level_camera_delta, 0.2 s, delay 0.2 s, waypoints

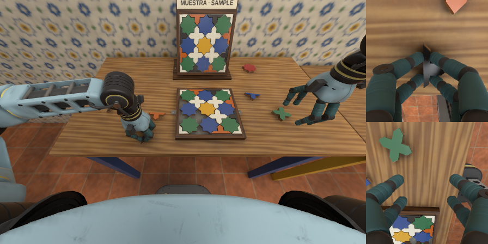R 378 318 244, 0 100 0, 4 0 -100, 63, tips 19 -40 131, 19 39 131, -19 39 131, -19 -39 131. L -150 421 213, 0 100 0, 100 0 -6, 7, tips 19 11 131, 19 -12 131, -19 -12 131, -19 11 131. Base. Head 0 57. Camera 439, 0 84 54, 100 0 0

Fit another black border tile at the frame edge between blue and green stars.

R500500500500501500499t500500500i500500500m500500500r500500500 L504479500500500500493t500491496i500514494m500514494r500487494 B500500500 E499500
